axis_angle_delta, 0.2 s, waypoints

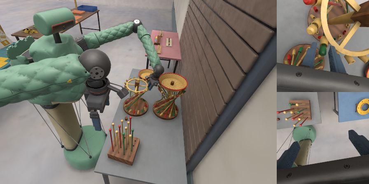R 496 -550 1446, 0 0 -100, 0 -100 0, 110. L 700 127 1043, -26 5 -96, -30 94 13, 28. Base. Camera 631 -890 1868, -2 75 -66, 100 8 5

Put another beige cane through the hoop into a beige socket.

right position: 0.0 0.0 0.0
left position: 0.1 -0.4 2.5; rotation: -0.89 -0.44 0.12 0.1
base: 0.0 0.0 0.0
